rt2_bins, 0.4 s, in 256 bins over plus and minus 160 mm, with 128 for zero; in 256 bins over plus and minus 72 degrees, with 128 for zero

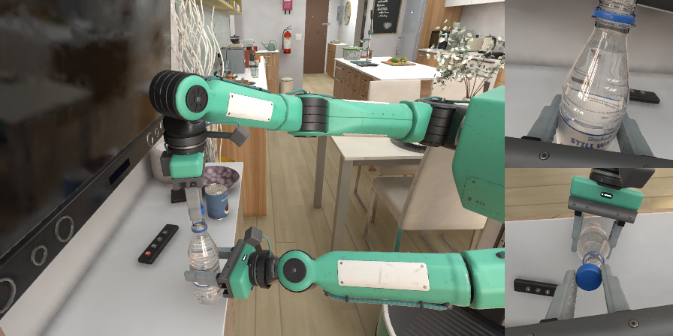R 785 -344 913, -1 -2 -100, 52 86 -2, 29. L 794 -348 777, 58 -80 -17, -81 -59 1, 57. Camera 968 92 1214, -53 -73 -44, -80 60 -3

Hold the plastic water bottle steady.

0 95 78 137 128 127 74 213 128 128 128 128 128 128 137
